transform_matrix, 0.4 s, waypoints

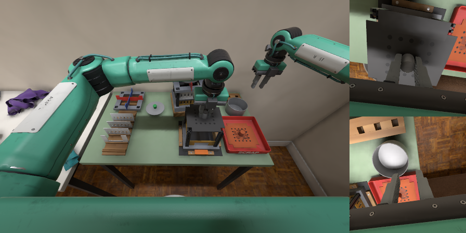R 657 -415 184, 0 0 -100, -1 -100 0, 30. L 473 -125 180, 0 0 -100, -2 -100 0, 23. Base. Head 0 50. Camera 133 -3 576, 64 0 -77, 0 -100 0
right matrix: 1.000 -0.012 0.002 0.657 -0.012 -1.000 0.000 -0.415 0.002 0.000 -1.000 0.184; gripper: 0.030
left matrix: 1.000 -0.022 0.003 0.473 -0.022 -1.000 0.004 -0.125 0.003 -0.004 -1.000 0.180; gripper: 0.023
base: 0.000 0.000 0.000
head: -0.001 0.874

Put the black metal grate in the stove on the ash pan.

left matrix: 1.000 -0.022 0.011 0.473 -0.022 -1.000 0.005 -0.124 0.011 -0.005 -1.000 0.146; gripper: 0.000
